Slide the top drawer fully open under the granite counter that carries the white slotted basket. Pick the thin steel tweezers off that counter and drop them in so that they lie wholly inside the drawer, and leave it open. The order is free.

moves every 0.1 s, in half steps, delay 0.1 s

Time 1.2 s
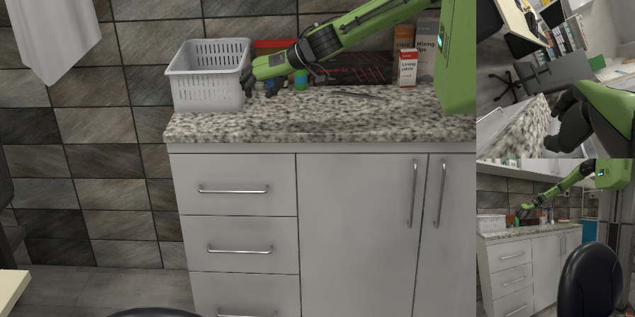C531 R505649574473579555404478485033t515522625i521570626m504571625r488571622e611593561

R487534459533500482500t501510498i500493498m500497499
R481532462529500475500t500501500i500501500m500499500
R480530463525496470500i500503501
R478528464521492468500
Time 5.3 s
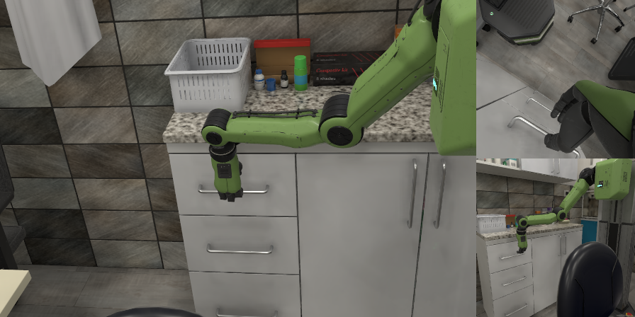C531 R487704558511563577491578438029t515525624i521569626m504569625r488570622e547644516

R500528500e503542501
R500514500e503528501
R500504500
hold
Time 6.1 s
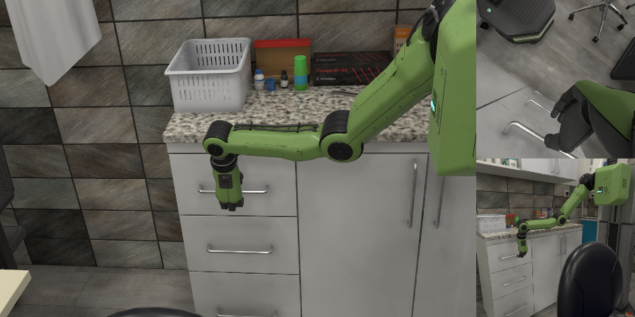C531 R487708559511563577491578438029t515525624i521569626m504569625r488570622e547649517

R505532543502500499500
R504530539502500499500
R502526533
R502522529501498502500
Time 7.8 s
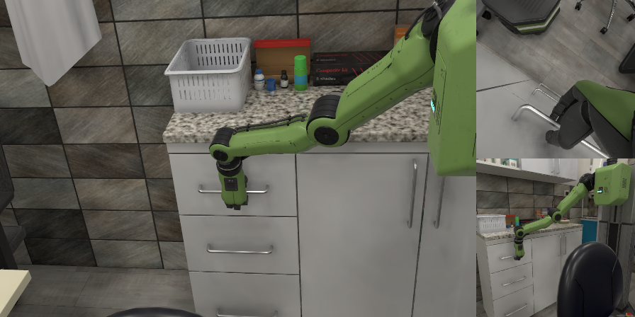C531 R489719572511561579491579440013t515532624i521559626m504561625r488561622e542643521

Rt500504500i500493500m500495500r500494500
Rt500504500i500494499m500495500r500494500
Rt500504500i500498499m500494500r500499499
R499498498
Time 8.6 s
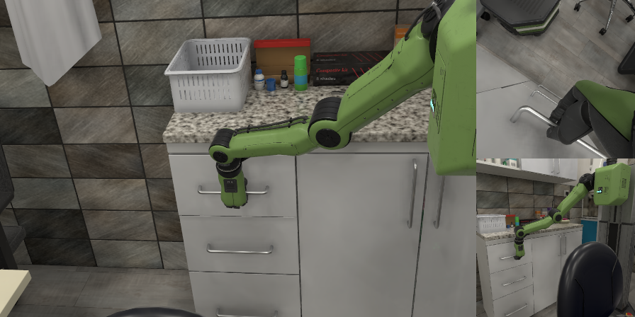C531 R489719568511562578491578439000t515538624i521552626m504552625r488555621e544646518

R488496404491500500500t506539477i497474487m500489494
R488496404489500501500t505538478r500494498
R488496404489500501500i497472486
R488496404488500502500
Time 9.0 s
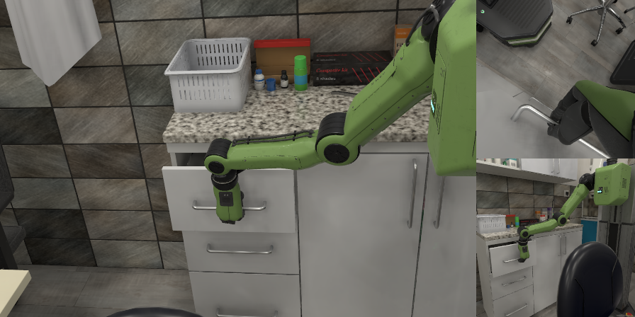C531 R486719549511568573491574433000t515539624i521552626m502551625r487555622e546651510

R487496402488500502500
R486496400488500502500
R486496400486500503500
R487494402486498503500
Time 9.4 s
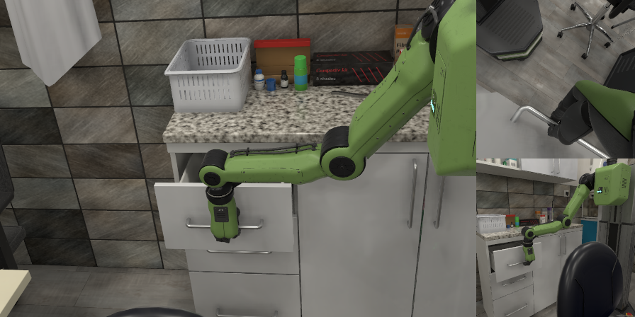C531 R483719529510574567490567427000t515539624i521552626m502551625r487554622e546654500

R486496405486498503500
R486496409488500502500
R486494418489500504500
R488494429490500503500
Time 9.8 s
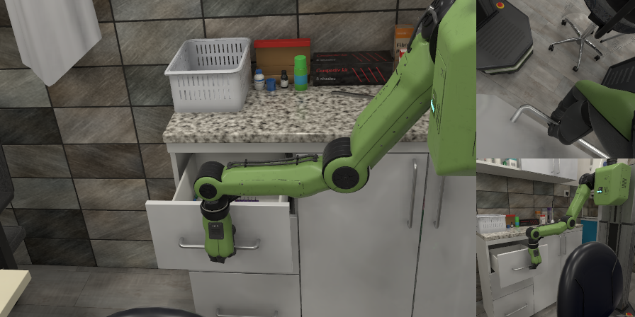C531 R480719508509580559489559420000t515539624i521552626m502551625r487554622e545654492

R489494440492500502500
R491494448492500502500
R492494456
R493496467497500502500
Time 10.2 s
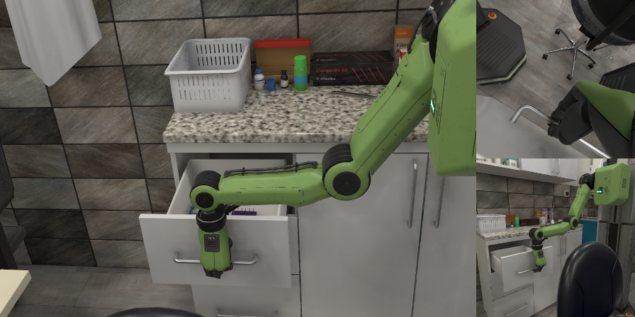C531 R479719499509583555489556418000t515539624i521552626m502550624r487554622e545654487

R494496481
hold
hold
R495494491
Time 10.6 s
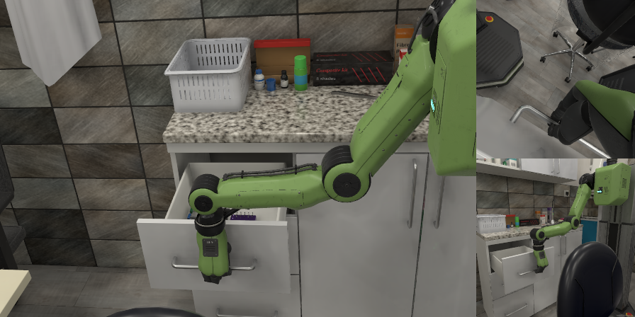C531 R479719497509584554488555417000t515539624i521552626m502550624r487554622e544654486

R495496487499500503500
R493496483
R493496479498498501500
R492494477498498501500
R499500498500500500500t506541477r501495498
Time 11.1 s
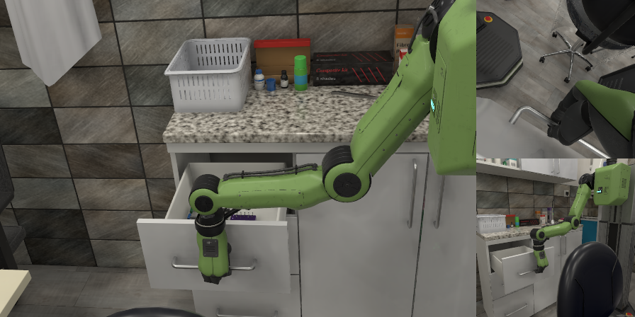C531 R479720496509584553488554417000t515537624i521550625m502549624r487552621e544654486

R499498498
hold
hold
hold
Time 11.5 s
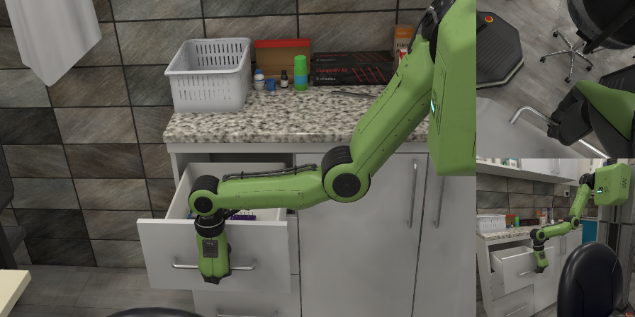C531 R479720496509584554488555417000t515537624i521550625m502548624r487552621e544654486

hold
Rt504528487i499483492m502495497r501497499
R499498498501500502500t501507498i500496498m501499499r500499500
R500498500t500499500i500501500m500501500r500501500
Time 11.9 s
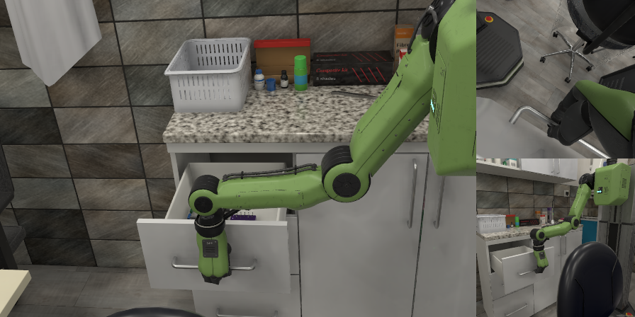C531 R479720496509584554488554417000t515537624i520550625m503549624r488552621e544654486

Rt500498500i501502500m499502500r500502500
Rt500497499i500503500m499503499r500504500
Rt500496500i500507500m499507500r500505500
R499498498t500490500i500513500m500514500r500507500
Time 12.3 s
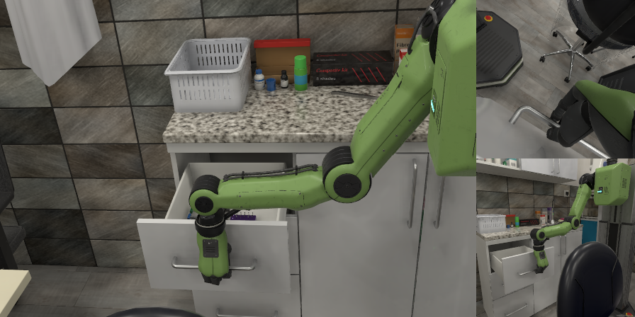C531 R479720496508584554488555417004t515534624i521553625m502552624r487556622e545654486

R500498496t500494501i500511500m500512501
R498488488497500499500t500499500i500506500m501507501r500506500
R496478477m502501501
R495468471496500500500
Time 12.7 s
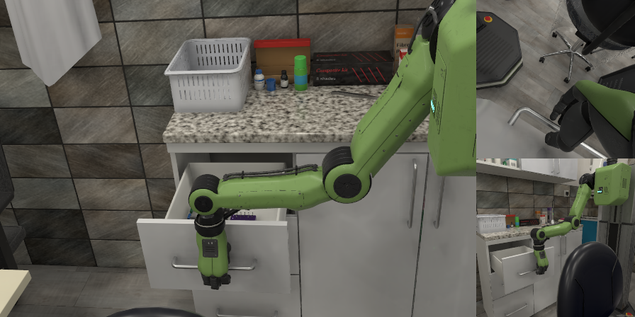C531 R478717494508585553488553416021t515529624i521564625m503565625r487564622e544654485

R498462467494498501500
R498462467
R496466472495500498500
R496478484
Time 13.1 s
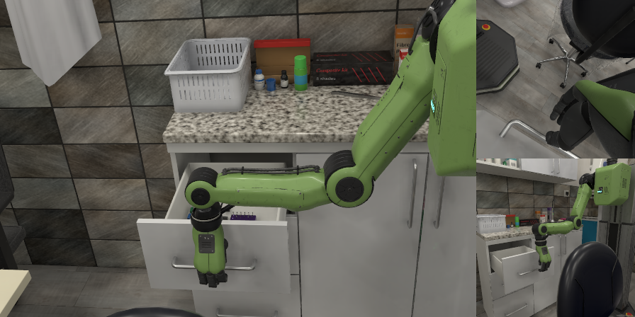C531 R478710487507586550488550414020t515529624i521564625m504564625r487565622e544653481

hold
hold
hold
R502494499e502494499
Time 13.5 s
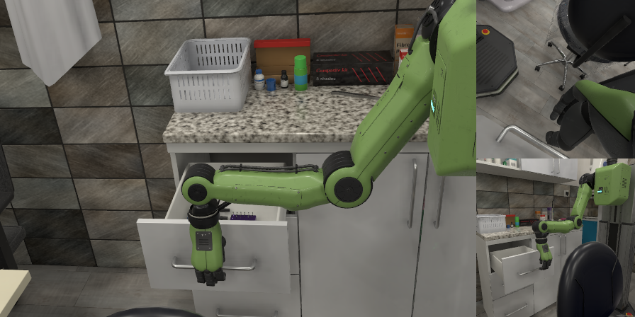C531 R477708486508587549488550414020t515529624i521564625m504564625r487565622e544653480

R500484500e502484499
R500472500e500472500
R500462500e500464500
R500452500e500460500
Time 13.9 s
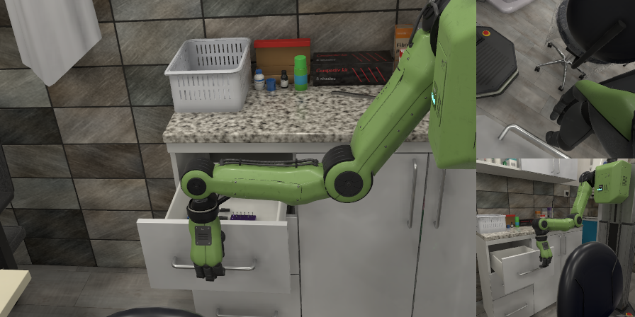C531 R477702486508587549488550414020t515529624i521564625m504564625r487565622e544648480

R500452500e500460500
R500458500e500460500
R500462500e500460500
R500460500e500460500
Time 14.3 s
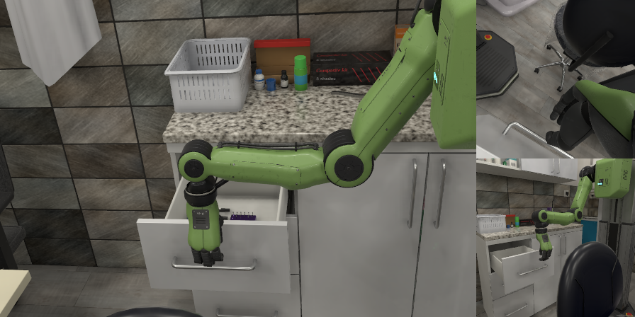C531 R477693486508587549488550414020t515529624i521564625m504564625r487565622e544639480

R500458500e502460499
R500460500e502460499
R502462499e502460499
R502460499e500460500
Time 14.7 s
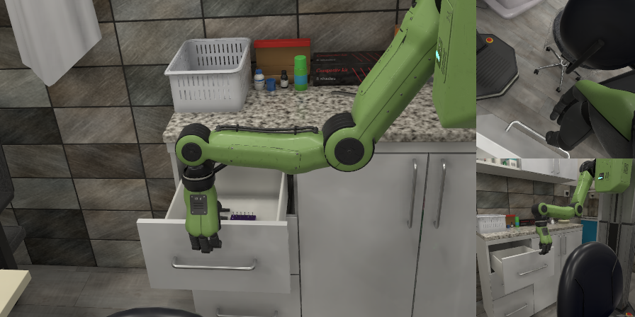C531 R477684486508587549488550414020t515529624i521564625m504564625r487565622e544630480

R500458500e500460500
R500462500e500460500
R500460500e500460500
R500460500e500460500
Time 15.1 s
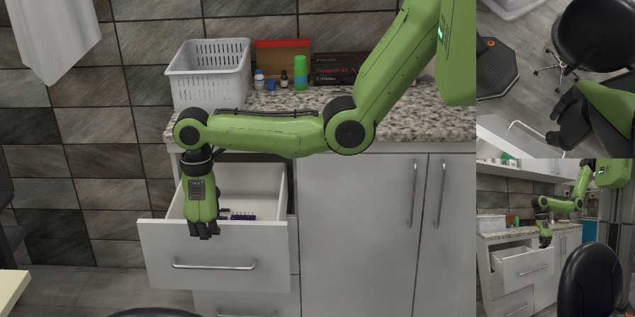C531 R477675486508587549488550414020t515529624i521564625m504564625r487565622e544622480

R500460500e500460500
R500462500e500460500
R500462500e500460500
R500468500e500460500
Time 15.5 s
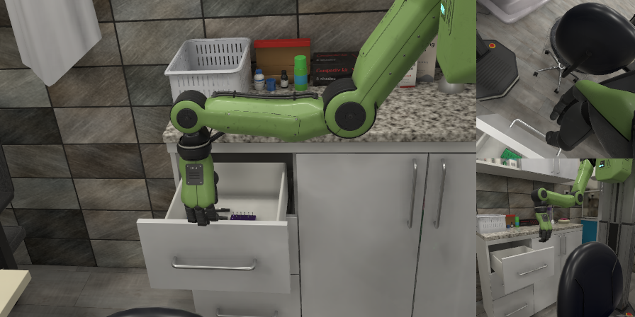C531 R477665486508587549488550414020t515529624i521564625m504564625r487565622e544613480

R500478500e501464502
R500488500
hold
hold
